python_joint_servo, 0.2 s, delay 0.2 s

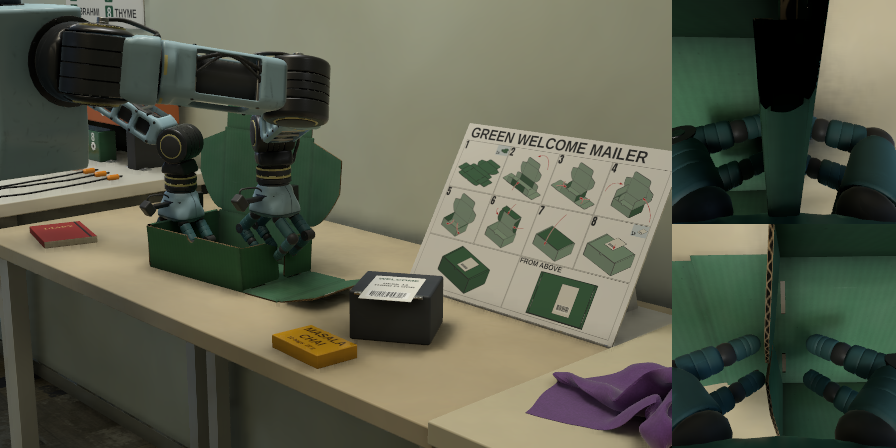R joints 81 25 -104 87 82 -72 -31, 476 -81 42, 0 0 -100, -10 100 0, 35, tips 19 -26 111, 19 25 110, -19 25 111, -19 -25 111. L joints 83 36 -115 96 79 -64 -20, 446 162 0, 0 4 -100, -10 99 4, 6, tips 19 8 106, 19 -14 106, -19 -14 106, -19 8 106. Torso joints 720. Base. Camera -624 -1462 524, 65 72 -23, 74 -67 -1
right.servo_j([1.412, 0.438, -1.816, 1.516, 1.437, -1.251, -0.549])
right.gripper.move(0.035)
right.move_thumb(0.019, -0.026, 0.111)
right.move_index(0.019, 0.025, 0.110)
right.move_middle(-0.019, 0.025, 0.111)
right.move_ring(-0.019, -0.025, 0.111)
left.servo_j([1.453, 0.633, -2.015, 1.678, 1.380, -1.114, -0.347])
left.gripper.move(0.006)
left.move_thumb(0.019, 0.008, 0.106)
left.move_index(0.019, -0.014, 0.106)
left.move_middle(-0.019, -0.014, 0.106)
left.move_ring(-0.019, 0.008, 0.106)
torso.move(0.720)
base.move(0.000, 0.000, 0.000)

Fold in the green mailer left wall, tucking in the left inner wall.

right.servo_j([1.433, 0.447, -1.802, 1.533, 1.454, -1.277, -0.548])
right.gripper.move(0.036)
right.move_thumb(0.019, -0.027, 0.111)
right.move_index(0.019, 0.026, 0.111)
right.move_middle(-0.019, 0.026, 0.111)
right.move_ring(-0.019, -0.026, 0.111)
left.servo_j([1.432, 0.616, -2.022, 1.649, 1.378, -1.101, -0.353])
left.gripper.move(0.005)
left.move_thumb(0.019, 0.008, 0.107)
left.move_index(0.019, -0.015, 0.106)
torso.move(0.719)
